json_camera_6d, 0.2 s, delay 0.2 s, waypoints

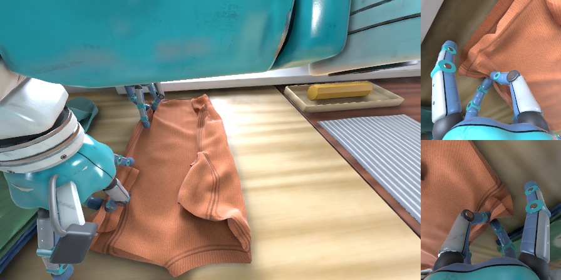R -158 96 222, -10 71 70, -99 -13 0, 0, tips 0 -8 120, 75 0 122, 0 5 118, -81 0 120. L -168 -92 422, 2 71 70, 99 -11 9, 0, tips 0 8 121, 76 0 122, 0 -5 118, -76 0 122. Base. Head -8 45. Camera 254, 0 -71 -71
{"right": {"position": [-0.158, 0.096, 0.222], "rotation": [-0.090, 0.690, -0.718, -0.991, -0.131, -0.002], "gripper": 0.000, "thumb": [0.000, -0.008, 0.120], "index": [0.075, 0.000, 0.122], "middle": [0.000, 0.005, 0.118], "ring": [-0.081, 0.000, 0.120]}, "left": {"position": [-0.168, -0.092, 0.422], "rotation": [-0.142, -0.696, 0.704, 0.990, -0.112, 0.090], "gripper": 0.000, "thumb": [0.000, 0.008, 0.121], "index": [0.076, 0.000, 0.122], "middle": [0.000, -0.005, 0.118], "ring": [-0.076, 0.000, 0.122]}, "base": [0.000, 0.000, 0.000], "head": [-0.140, 0.785]}

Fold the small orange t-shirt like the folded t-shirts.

{"right": {"position": [-0.133, 0.078, 0.212], "rotation": [-0.042, 0.691, -0.722, -0.993, -0.110, -0.048], "gripper": 0.000, "thumb": [0.000, 0.015, 0.101], "index": [0.075, 0.000, 0.122], "middle": [0.000, -0.025, 0.090], "ring": [-0.085, 0.000, 0.117]}, "left": {"position": [-0.158, -0.101, 0.415], "rotation": [-0.151, -0.694, 0.704, 0.988, -0.096, 0.117], "gripper": 0.000, "thumb": [0.000, -0.017, 0.100], "index": [0.076, 0.000, 0.121], "middle": [0.000, 0.025, 0.090], "ring": [-0.075, 0.000, 0.122]}, "base": [-0.001, 0.000, 0.000], "head": [-0.142, 0.783]}
